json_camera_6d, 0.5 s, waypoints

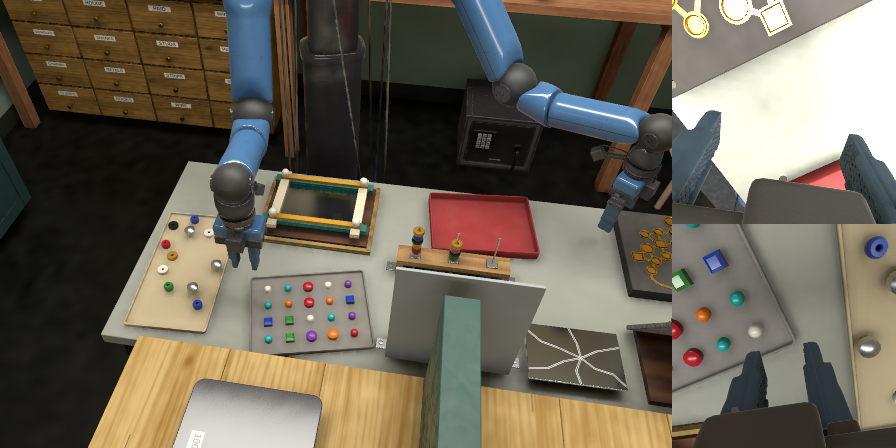R -190 77 1243, 0 68 73, -99 -12 11, 31. L 623 -24 1311, -1 68 73, -71 51 -49, 94. Base. Camera 1078, 0 -68 -73
{"right": {"position": [-0.190, 0.077, 1.243], "rotation": [-0.159, 0.722, -0.673, -0.987, -0.115, 0.110], "gripper": 0.031}, "left": {"position": [0.623, -0.024, 1.311], "rotation": [0.706, 0.520, -0.481, -0.708, 0.511, -0.487], "gripper": 0.094}, "base": [0.000, 0.000, 0.000]}

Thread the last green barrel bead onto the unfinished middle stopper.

{"right": {"position": [-0.374, 0.114, 1.293], "rotation": [-0.160, 0.721, -0.674, -0.987, -0.119, 0.106], "gripper": 0.031}, "left": {"position": [0.623, -0.024, 1.311], "rotation": [0.706, 0.520, -0.481, -0.708, 0.512, -0.486], "gripper": 0.094}, "base": [0.000, 0.000, 0.000]}
